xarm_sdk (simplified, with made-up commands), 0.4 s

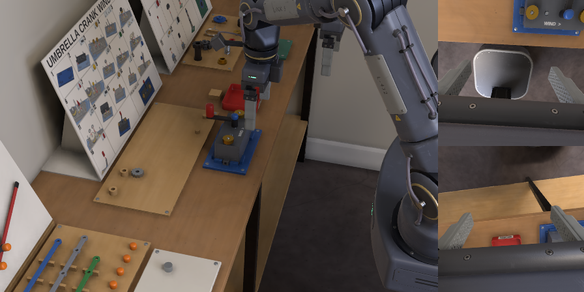R 338 -293 178, 0 0 -100, 0 100 0, 110. L 445 -35 179, 0 0 -100, 0 -100 0, 110. Base. Camera 165 1199 1010, 23 -77 -59, -96 -29 1
right.set_servo_cartesian([338.1, -293.0, 178.4, 179.8, -0.2, 180.0])
right.set_gripper_position(850)
left.set_servo_cartesian([445.4, -34.9, 178.8, -179.8, 0.2, 0.0])
left.set_gripper_position(850)
base.move(0.0, 0.0, 0.0)

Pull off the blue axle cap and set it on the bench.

right.set_servo_cartesian([336.8, -291.7, 179.2, 179.8, -0.2, 180.0])
left.set_servo_cartesian([444.2, -33.8, 179.5, -179.8, 0.2, 0.0])
base.move(18.3, -19.7, 0.0)
